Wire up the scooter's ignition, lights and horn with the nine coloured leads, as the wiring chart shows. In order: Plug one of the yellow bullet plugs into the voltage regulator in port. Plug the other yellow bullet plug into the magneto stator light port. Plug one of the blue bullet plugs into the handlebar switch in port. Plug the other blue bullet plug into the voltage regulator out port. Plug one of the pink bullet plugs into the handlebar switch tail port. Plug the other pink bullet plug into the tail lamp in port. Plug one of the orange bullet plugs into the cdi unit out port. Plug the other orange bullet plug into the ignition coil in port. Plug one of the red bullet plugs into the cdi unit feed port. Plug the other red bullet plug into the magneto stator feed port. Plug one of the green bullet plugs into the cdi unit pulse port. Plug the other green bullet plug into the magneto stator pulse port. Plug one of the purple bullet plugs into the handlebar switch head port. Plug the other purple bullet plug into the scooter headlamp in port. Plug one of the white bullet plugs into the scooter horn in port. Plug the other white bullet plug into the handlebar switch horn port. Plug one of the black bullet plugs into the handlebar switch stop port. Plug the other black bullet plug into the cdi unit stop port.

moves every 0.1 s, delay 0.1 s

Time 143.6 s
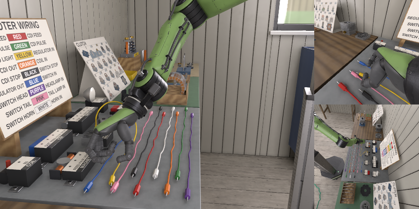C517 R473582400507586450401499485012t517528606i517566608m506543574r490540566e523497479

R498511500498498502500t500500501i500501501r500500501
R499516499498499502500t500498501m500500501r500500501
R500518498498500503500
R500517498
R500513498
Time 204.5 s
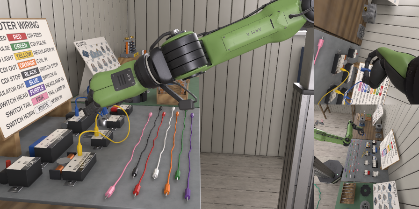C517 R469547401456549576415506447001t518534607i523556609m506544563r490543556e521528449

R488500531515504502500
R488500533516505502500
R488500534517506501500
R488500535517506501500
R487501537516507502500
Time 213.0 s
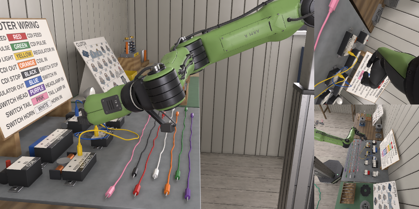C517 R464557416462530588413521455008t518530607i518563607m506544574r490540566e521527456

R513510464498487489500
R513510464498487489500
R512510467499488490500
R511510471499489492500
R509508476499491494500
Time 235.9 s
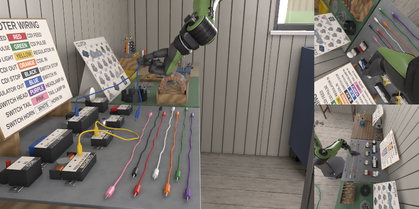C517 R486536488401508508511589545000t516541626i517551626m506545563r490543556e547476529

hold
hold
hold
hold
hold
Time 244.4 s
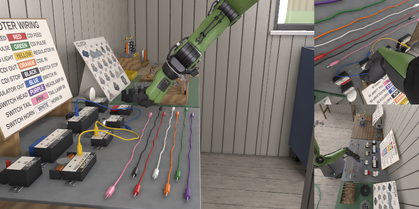C517 R485568494433539564473567431010t515529624i515565625m506544574r490540566e562495528

R494504490486512503500
R494504490486511503500
R493503491486512503500
R493503491486512503500
R494504491485512503500
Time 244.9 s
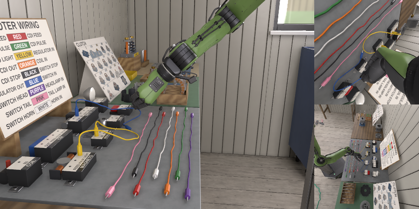C517 R482570489446552566453546425010t515529624i515565625m506544574r490540566e563502525

R494505491485512502500
R494505491486512502500
R494505491486512502500
R494505491486512502500
R494505491486513502500
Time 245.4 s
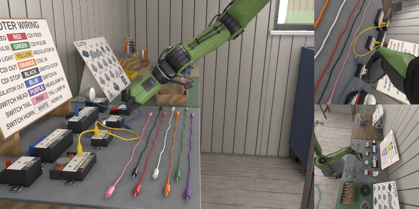C517 R479574484458567561435524428010t515529624i515565625m506544574r490540566e563507521

R495506491487513501500
R495506491487512501500
R495505492488511501500
R496504494490509501500
R497503495492508501500
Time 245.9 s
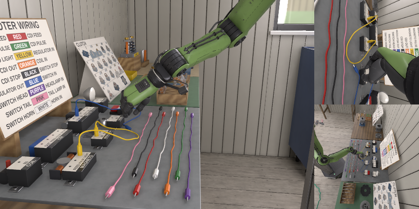C517 R477577479469580551419506442010t515529624i515565625m506544574r490540566e563513516

R498503495493506500500
R499502497496504500500
R499500499
hold
hold
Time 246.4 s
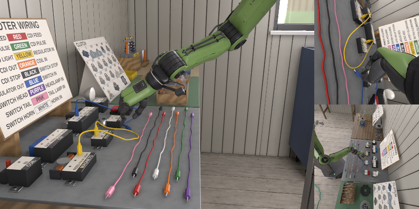C517 R476579477473585545414500449010t515529624i515565625m506544574r490540566e563515514

R498508503
R497516505500499499500
R497519506
R497517505499500499500
R497513504
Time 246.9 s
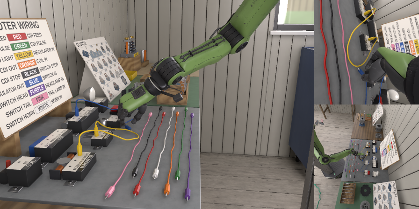C517 R475585479474585545414501449010t515529624i515565625m506544574r490540566e564518512

R498510503
hold
hold
Rt500503500i500497500
Rt500504500i500496500
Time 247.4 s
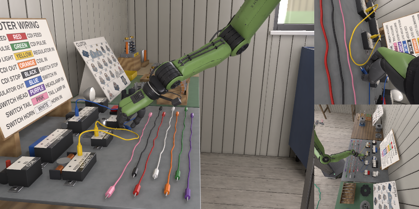C517 R474588480474586544414501449010t515529624i515564625m506544574r490540566e564519510

R501502501t500504500
Rt500504500i501495500
Rt500503500i501494500
Rt500503500i501493499
Rt500503500i501492499
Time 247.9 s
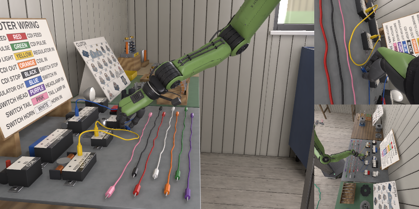C517 R474588480474586544414500449003t515535624i515561626m506544574r490540566e564519510

Rt500504500i501492499
Rt500503499i501494498
Rt501508497i502489496m500500497r500500498
Rt502513495i503485494r500500497
Rm500500497r500500497
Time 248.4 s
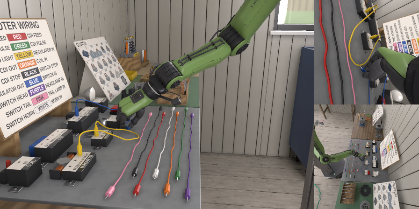C517 R474588480474586544414500449000t515536624i516558626m506544573r490540565e564519510

Rt502513495i503484494m500500497r500500497
R502503501500503499500t501513496m500500497r500500497
R502503502499506498500m500500497r500500497
R502503502498507498500
R503503502498507498500t502513496m500500497r500501497
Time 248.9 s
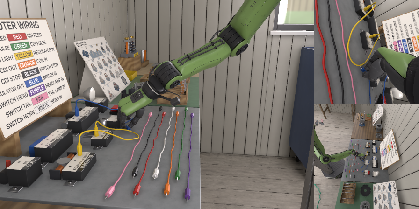C517 R474588480477587544412500453000t515537624i516558626m506544568r490540560e564520509

R503503502498508498500
R502503502498508498500m500500497r500501498
R502503502498508498500
R503503503498507498500m500501497r500501499
R503503503498507499500
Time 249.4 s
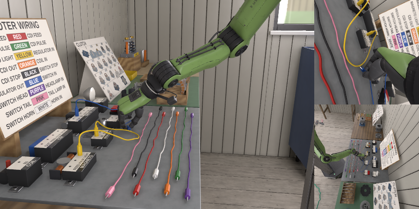C517 R474588480485589543406501465000t515537624i516558626m506544564r490542557e563520508

R502503503498508499500
R502503502498508498500
R502503502498508499500
R503503502498508499500
R503503503498508499500
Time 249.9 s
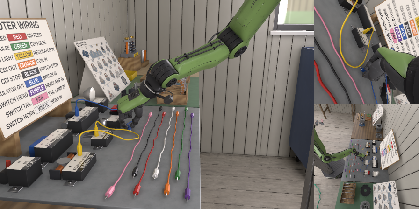C517 R475588481491591540403500477000t515537624i517558626m506545563r490542556e562521506

R503503503498507499500
R503503503498507499500
R503503502498508499500
R502503502498508499500t504513495r500501499
R502503503498508499500
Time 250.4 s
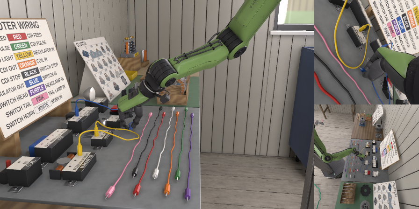C517 R476588481497593537400500490000t514537624i517558626m506545563r490543556e561522505

R503503503498508499500
R503503503498508499500
R503503502498507499500
R503503503498507499500
R503503503498508499500
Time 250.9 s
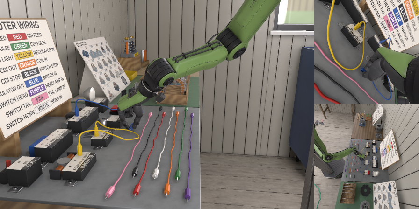C517 R476588481501594533400500503000t515537624i517558626m506545563r490543555e561522504

R503503503498508499500
R503503502498508499500
R503503502498507499500
R503503502498507500500
R503503503498508500500
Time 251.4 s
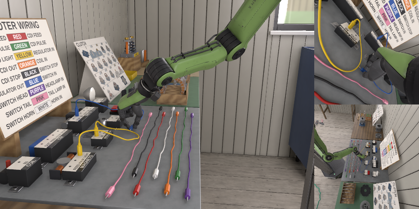C517 R477588481505595529401500516000t515537624i517557626m506545563r490543555e560523503

R504503503498508500500
R503503502498508500500
R503503502498507500500
R503503502499507499500
R504503502499508499500
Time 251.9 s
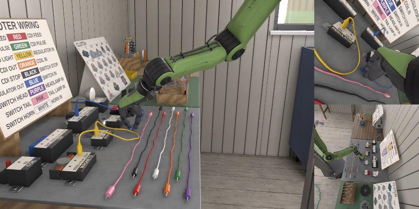C517 R478588482508597525404500529000t515537624i517557626m506545563r490543555e559523502

R504503502498508500500
R503503502498507500500
R503503502499505500500
Rt503510497i501489496
Rt501503499i500496499
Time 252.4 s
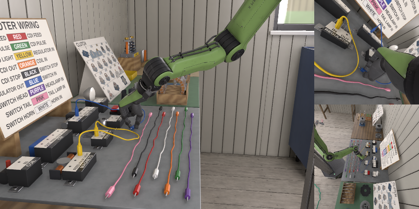C517 R478588482510597521408501539000t515537624i517557626m506545563r490543555e559523501

Rt500499500i500501500
Rt500498500i500502500
Rt500497500i500504500
Rt501497500i500505500
R501502502t500495500i499508500m500499505r500498504
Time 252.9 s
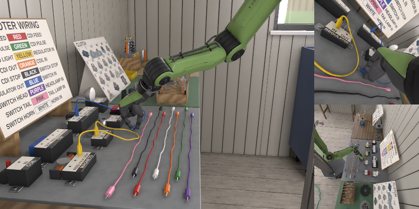C517 R479588482510597521408501539004t515533624i517559625m506545563r490543555e559523501

Ri498508500m500499504r500497506
Rt500498500i498508500m500499507r500498508
Ri498506501m500500504
Rt500501500i499504501m500500506r500500504
R501497501501500500500t501507499i501495499m500500503r500500501
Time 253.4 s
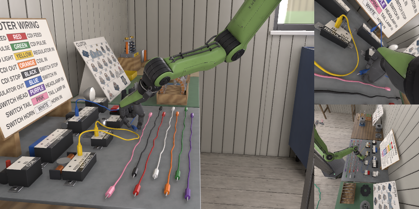C517 R479588482510597521408501539011t515529624i515567625m507544570r490541564e559523501

R501491501t501512497i502489497m500500499r500500497
R500485500502500501500t501513496i502486496m500500497r500500497
R500480499502501501500m500500497r500500497
R501477499503501502500t499489503i498508503m500499503r500500504
R500477499503500502500
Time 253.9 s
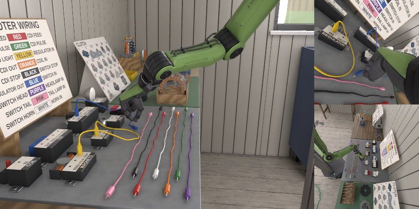C517 R479581482509597524408498540000t516542621i517555622m507544569r490541562e558522503

R500485500502500501500
Rm499501502r500500501
Ri500501500
hold
hold
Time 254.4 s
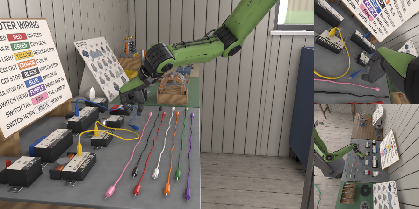C517 R479576483507596526408496540010t515529624i515564625m506544574r490540566e557520505

hold
hold
hold
R500499501
R498496509501497503500
